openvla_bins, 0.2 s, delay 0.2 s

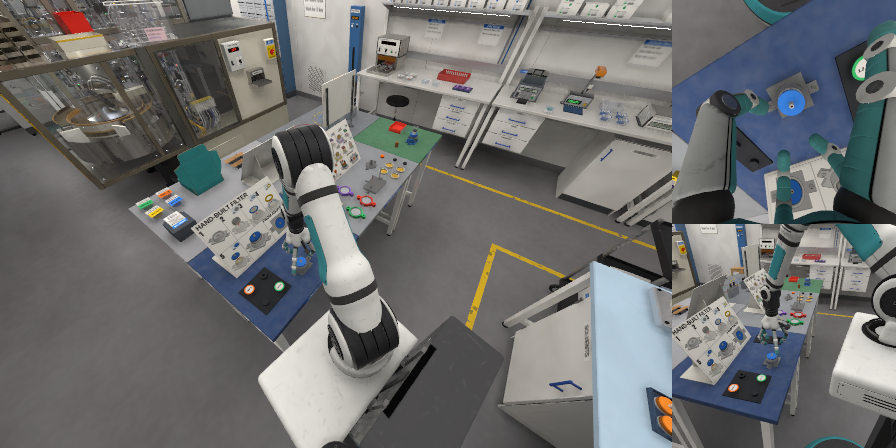R -155 116 1001, 0 65 76, -90 -33 29, 65, tips 0 -41 144, 112 -36 130, 24 33 144, -23 31 142, -112 -36 130. Base. Camera 962, 0 -65 -76

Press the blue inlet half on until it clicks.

128 128 128 128 128 128 112 128 128 128 128 128 128 128 128 128 128 128 128 128 128 128 128 128 128
